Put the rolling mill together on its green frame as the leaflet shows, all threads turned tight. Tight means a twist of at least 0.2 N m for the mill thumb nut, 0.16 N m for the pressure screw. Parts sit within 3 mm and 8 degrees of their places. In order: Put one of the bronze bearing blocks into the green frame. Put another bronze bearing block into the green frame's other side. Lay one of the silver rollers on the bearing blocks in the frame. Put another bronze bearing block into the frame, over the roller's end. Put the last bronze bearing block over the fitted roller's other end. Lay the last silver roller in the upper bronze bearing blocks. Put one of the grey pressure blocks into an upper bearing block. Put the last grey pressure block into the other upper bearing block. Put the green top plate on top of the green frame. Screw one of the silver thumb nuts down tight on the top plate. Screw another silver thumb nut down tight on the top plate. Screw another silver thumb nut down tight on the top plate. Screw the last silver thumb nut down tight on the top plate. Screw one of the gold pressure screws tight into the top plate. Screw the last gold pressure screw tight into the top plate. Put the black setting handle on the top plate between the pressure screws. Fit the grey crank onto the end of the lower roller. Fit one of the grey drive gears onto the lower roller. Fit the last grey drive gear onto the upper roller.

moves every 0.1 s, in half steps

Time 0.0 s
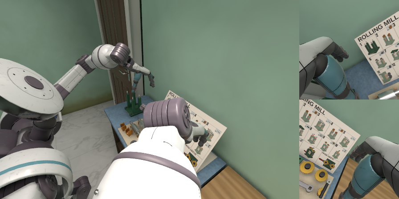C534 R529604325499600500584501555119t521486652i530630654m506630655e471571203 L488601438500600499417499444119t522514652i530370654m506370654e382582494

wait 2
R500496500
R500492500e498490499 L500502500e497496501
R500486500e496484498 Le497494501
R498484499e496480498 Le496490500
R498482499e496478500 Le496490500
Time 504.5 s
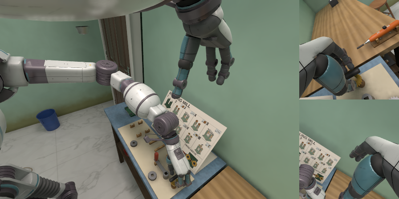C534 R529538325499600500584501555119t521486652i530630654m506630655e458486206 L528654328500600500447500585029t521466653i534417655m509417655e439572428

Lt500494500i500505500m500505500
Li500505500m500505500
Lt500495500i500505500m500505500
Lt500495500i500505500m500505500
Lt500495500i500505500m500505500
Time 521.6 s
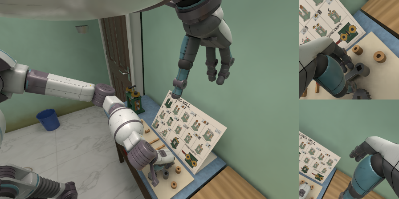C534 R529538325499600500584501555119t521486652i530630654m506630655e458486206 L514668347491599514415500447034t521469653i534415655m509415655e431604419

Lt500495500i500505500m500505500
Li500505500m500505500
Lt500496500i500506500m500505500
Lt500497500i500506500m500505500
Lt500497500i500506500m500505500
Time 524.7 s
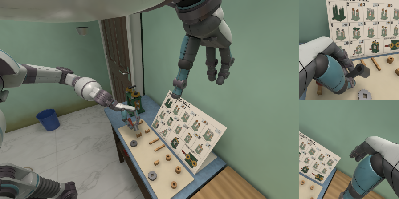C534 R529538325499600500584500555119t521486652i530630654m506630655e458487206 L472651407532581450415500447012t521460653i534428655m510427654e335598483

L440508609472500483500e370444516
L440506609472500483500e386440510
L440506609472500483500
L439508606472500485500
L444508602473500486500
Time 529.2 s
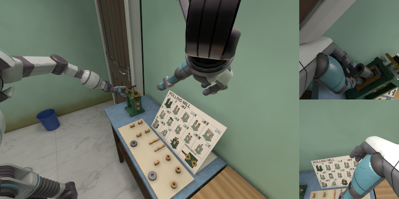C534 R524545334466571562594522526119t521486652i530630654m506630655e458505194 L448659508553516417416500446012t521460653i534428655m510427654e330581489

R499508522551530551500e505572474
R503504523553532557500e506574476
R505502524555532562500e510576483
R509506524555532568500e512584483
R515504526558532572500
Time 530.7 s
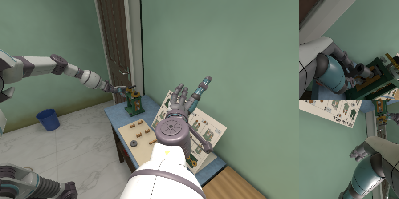C534 R539561364561453564464556575119t521486652i530630654m506630654e475568201 L448659508553516417416500446012t521460653i534428655m510427654e329581489

R488580586536510606500
R478578593532508604500e551552577
R470576596529508601500e553540583
R460568600523508596500e555526588
R448570602517508593500e555520593
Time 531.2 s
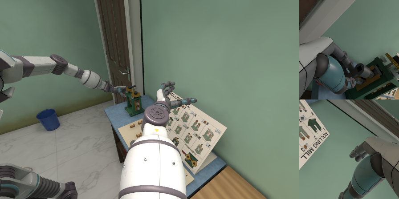C534 R533582387585506552449493586119t521486652i530630654m506630654e488581221 L448659508553516417416500446012t521460653i534428655m510427654e329581489

R437564601515508590500e553510596
R426562596510508586500e553500598
R417558592504510583500e549492601
R407558585500510579500e546484604
R401554579495512575500e543474605
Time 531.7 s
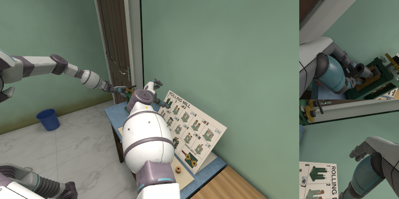C534 R512599410566560546475459588119t521486652i530630654m506630654e501582246 L448658508553516417416500446012t521460653i534428655m510427654e329580489

R397556568490514570500e540468606
R397554559487518564500e538462607
R398550546481520557500e531454606 Lt506472490i498513496m498513495
R402548533479522552500e526446604
R408544520475526546500e521440599
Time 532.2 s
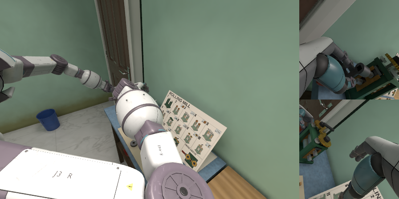C534 R486614421533591526511469594119t521486652i530630654m506630654e509573273 L448658508553516417416500446012t522459653i535427656m509427655e329580489

R413546507474528539500e516440597
R424540499473530532500e512436595
R433538488472532525500e508432591
R445534482472534518500e503430587
R454526475473534512500e496428582
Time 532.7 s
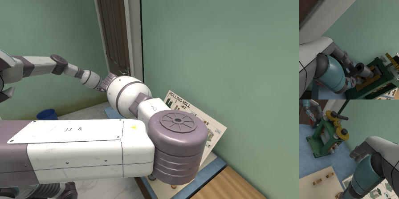C534 R468625418514599498542496591119t521486652i530630654m506630654e512557295 L448658508553516417416500446012t523459653i535427656m509427655e329581489

R466524469473534507500e494430578
R475522463473534501500e491432575 Lt504473490i497515494m499512494
R484516462476534496500e486432570
R491508461479534493500e481432566
R496504459481534489500e481434562
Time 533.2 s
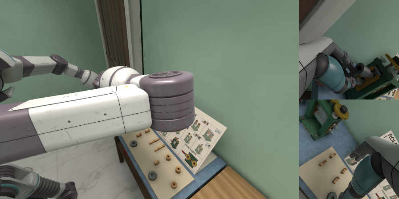C534 R464629407510596475567512573119t521486652i530630654m506630654e509541312 L448658509553516417416500446012t522460653i535428655m509427655e329580489

R502504457482532487500e481442557
R506496461483528484500e479446552
R511490466486526483500e477446547
R513490466488524484500e477450542
R513492466488522482500e478456539
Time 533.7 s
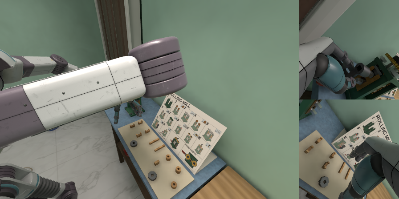C534 R466629396515591460584510553119t521486652i530630654m506630654e504527324 L447659508553516417416500446012t522460653i535428655m509427655e329581489

R513488471490520483500e480460535
R511486474492518483500e480464530
R512488479493514486500e484472526
R512486483495512487500e484474521
R509490484496510489500e488482517
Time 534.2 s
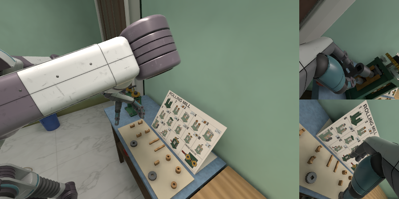C534 R470625390520586453591500540119t521486652i530630654m506630654e500519330 L447659508553516417416500446012t522460653i535428655m509427655e329581489

R508492488497508492500e490486513
R504496491496504494500e493490510
R502496495497502497500e494492508
hold
hold
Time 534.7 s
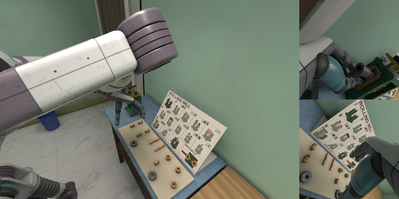C534 R471624388522584451593498538119t521486652i530630654m506630654e498516332 L447659508553516417416500446012t522460653i535428655m509427655e329581489

hold
Lt503473490i497514495
hold
Rm500499500
Ri497500500m500482500
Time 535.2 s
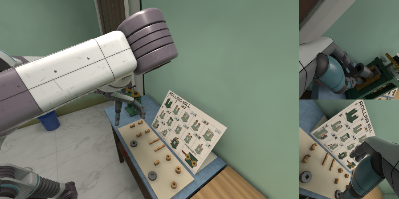C534 R471624388522584451593498538119t521486652i530630654m506629654e498516332 L448659508553516417416500446012t521460653i534428655m509427655e329581489

Ri495500500m501443481
Ri493500499m502433457
Ri494500499m502448443
Rm502479458
Rm501494480
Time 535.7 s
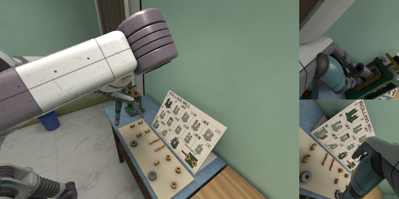C534 R471624388522584451593498538085t522486652i521629653m508555596e498516333 L448659508553516417416500446012t521460653i534428655m509427655e329581489

Rm500499494
hold
Rm500500499
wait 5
R497522507t500503501i500490502
R493548516t500506501i500487502
R488580527500502500500t500509501i500485501
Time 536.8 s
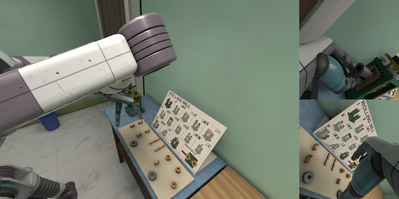C534 R470628390522584451593498538078t522489653i521621654m508554593e498520335 L447658508553516417416500446012t521460653i534428655m509427655e329581489

R486594536t500510500i500488500e485570559
R485600537t500510500i500489500e482572560
R485590533t500510500i500490500e481566553
R488572523t500511500i500490500e485556537
R492548514t500511500i500494500
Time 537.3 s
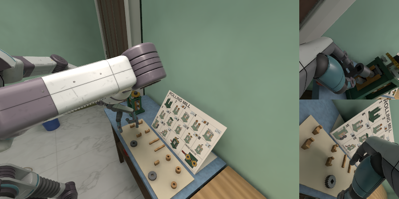C534 R467651398521584450593498537053t522505653i521603654m508554593e494537348 L447659508553516417416500446012t521460653i534428655m509427655e329581489

R497524507t500512500i500495500
Rt500511500i500495500
Rt500505500i501493500m500500499
Rt500499500i500499500m500500499
Rt499500500i499500500m501500500
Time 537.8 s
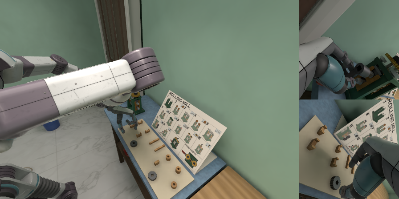C534 R466654399522585451593498537037t522517653i522595654m508554592e494539349 L448658508553516417416500446012t521460653i534428655m509427655e329580489

R502508495t500502500i500498500m500500501
R507526485501498498500t500513499i501488499m500500498
R514546473499498497500t500501500i500501500m499500500
R517558466t500500501i500504500e517556477
R518562464t500496501e522568466
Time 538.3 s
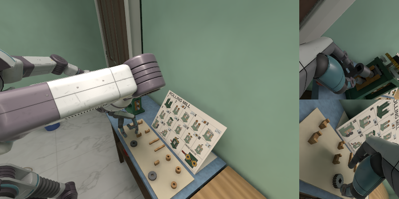C534 R469661395523584451593497538033t521521653i522594654m508554592e495545347 L447659508553516417416500446012t521460653i534428655m509427655e329581489

R516558465t500499500m500500501e516558470
R512544473e510540478
R509532480e508534482
R504522486e507530484
R503510493e504516491
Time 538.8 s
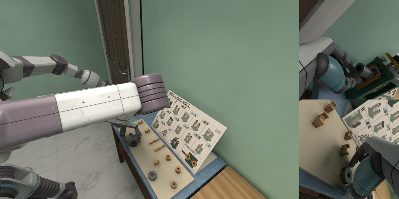C534 R471672388523584451593497538035t521520653i522596654m508554593e499556341 L447659508553516417416500446012t521460653i534428655m509427655e329581489

Re499502497
hold
hold
Rt500502500i500499500
Rt500506500i500496500
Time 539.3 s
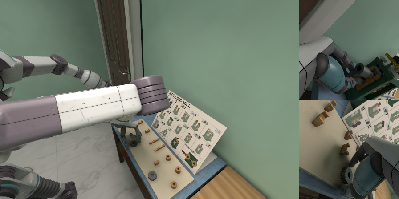C534 R472672388523584451593497538034t521521653i522596654m508554593e499557341 L448659508553516417416500446012t521460653i534428655m509427655e329581489

hold
R500500500i500496500
Rt500499500i500496500
Ri500496500
R500500500498500499500i500496500
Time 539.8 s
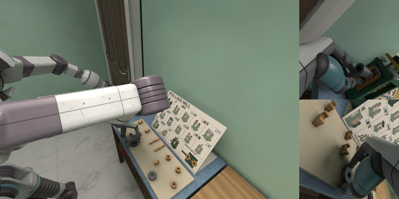C534 R472672388523584451593497538028t521524653i522590654m508554593e499557341 L448659508553516417416500446012t521460653i534428655m509427655e329581489

Ri500496500
Ri500496500
Rt500501500i500501500
Rt501508499i501494499m500500498
Rt501518497i502485497m500499496
Rt502527493i504475493
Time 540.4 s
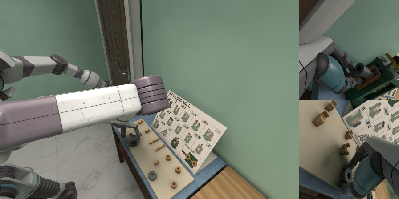C534 R471672388523584450593497538023t522525653i523584654m508554591e498557341 L448659508553516417416500446012t521460653i534428655m509427655e329581489

Rt502528493i503477493m500500496
Rt502530492i503477493m501500496
Rm501500496
Rm500500496
Rm500500496
